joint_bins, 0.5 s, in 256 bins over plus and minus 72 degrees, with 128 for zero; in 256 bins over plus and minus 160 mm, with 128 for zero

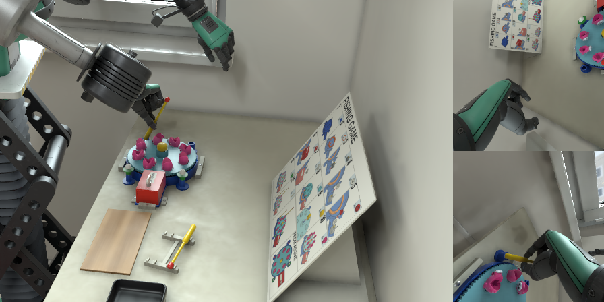R joints 59 7 -110 94 12 -42 27, 308 181 857, 42 1 -91, 4 100 3, 2, tips 15 33 124, 16 55 126, 7 45 62, -10 43 56, -22 42 50. L joints 18 51 -26 114 43 -66 -27, 482 259 996, 27 38 -88, -60 79 15, 25, tips 15 -19 124, 15 -74 126, 6 -44 74, -10 -40 66, -22 -39 60. Torso joints 397. Base. Camera 341 -1136 1549, 11 85 -51, 99 -9 5

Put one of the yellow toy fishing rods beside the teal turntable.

113 124 119 128 78 104 138 0 128 128 128 128 128 128 128 128 128 128 128 128 128 128 128 128 128 128 128 128 128 128 65 128 128 128 128 128 128 128 128 128 128 128 128 128 128 128 128 128 128 128
